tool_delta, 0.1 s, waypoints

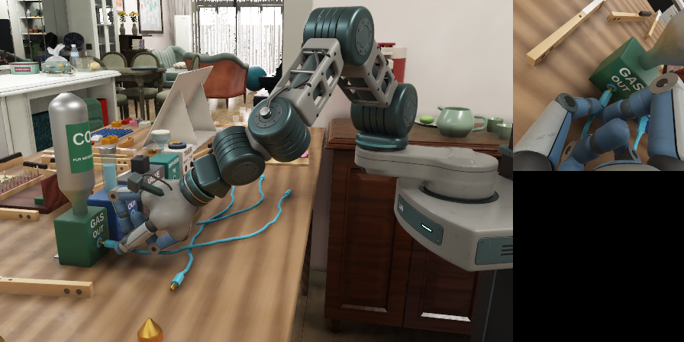R -223 345 698, -75 64 14, 18 0 98, 2, tips 0 -9 157, 21 0 125, 0 12 159, 23 0 99. Base. Camera 380, 0 29 96, 100 0 0

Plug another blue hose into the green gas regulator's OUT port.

R505500502500500500498t500507496i500500500m500492496r500500499 B500500500
